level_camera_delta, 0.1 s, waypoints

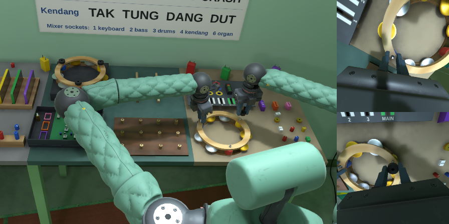R 430 1085 1230, 0 100 0, 96 0 28, 29. L 255 1117 1205, 19 98 8, 41 0 -91, 19. Base. Camera 1166, 7 67 74, 100 -10 0

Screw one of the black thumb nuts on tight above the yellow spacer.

R499519500500500500490 L500500500 B500500500
